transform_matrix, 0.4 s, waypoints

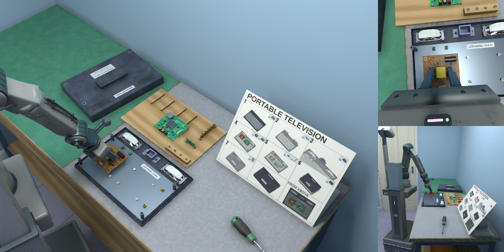R -8 -400 76, 11 -41 -91, -97 -26 0, 33. Base. Camera -960 -157 1286, 56 -35 -75, -53 -85 -1
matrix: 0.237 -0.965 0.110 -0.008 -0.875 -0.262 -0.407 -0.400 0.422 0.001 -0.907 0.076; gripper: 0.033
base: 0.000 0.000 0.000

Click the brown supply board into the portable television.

matrix: 0.226 -0.968 0.106 -0.010 -0.877 -0.249 -0.410 -0.396 0.423 -0.001 -0.906 0.076; gripper: 0.000
